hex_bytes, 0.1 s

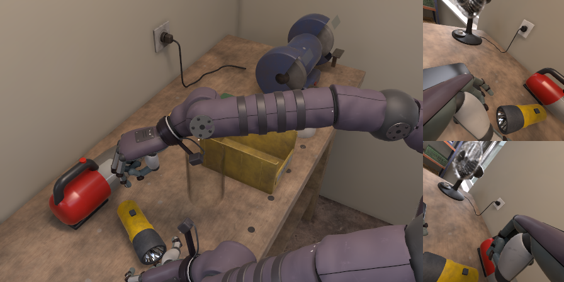R -187 668 606, -34 94 -1, -90 -33 -27, 0, tips 22 46 89, 16 42 141, 6 35 80, -9 32 70, -22 31 63. L -127 762 477, -27 59 76, 81 -28 51, 65, tips 15 14 139, 15 -97 141, 7 -35 80, -9 -32 70, -22 -32 63. Camera 1725, 0 67 74, 100 0 0

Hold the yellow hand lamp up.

8017EB850800800800FFF8008008008008008008008008008008008008008008007E77FF8498008008008288007EA80080081A800800800800800800800800800800
